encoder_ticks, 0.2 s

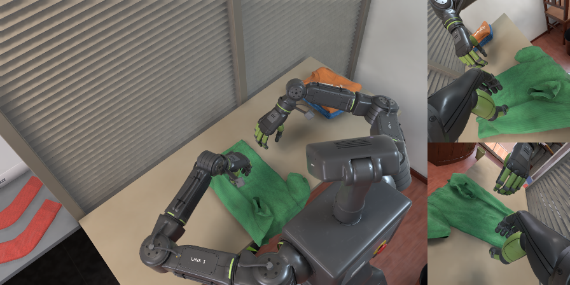R joints 59 53 -54 100 101 -73 -43, 457 -178 112, -1 6 -100, 15 99 6, 36, tips 15 22 124, 21 72 125, 4 72 125, -13 73 122, -27 74 110. L joints 77 35 -76 110 88 -63 -12, 413 11 128, 1 0 -100, -12 99 0, 36, tips 15 -22 125, 21 -72 125, 4 -72 125, -13 -73 122, -28 -75 109. Torso joints 478. Base. Camera -174 439 1290, 52 -31 -79, -63 -77 -12
2724,2649,1431,3186,3200,1214,1563,36,15,22,124,21,72,125,4,72,125,-13,73,122,-27,74,110,2924,2450,1181,3297,3055,1332,1914,36,15,-22,125,21,-72,125,4,-72,125,-13,-73,122,-28,-75,109,478,0,0,2048

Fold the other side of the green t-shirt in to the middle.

2747,2594,1420,3099,3184,1197,1531,36,15,21,124,21,72,125,4,72,125,-13,73,122,-27,75,110,2918,2444,1171,3359,3014,1342,1986,36,15,-22,125,21,-72,125,4,-72,125,-13,-73,122,-28,-74,109,479,0,0,2048
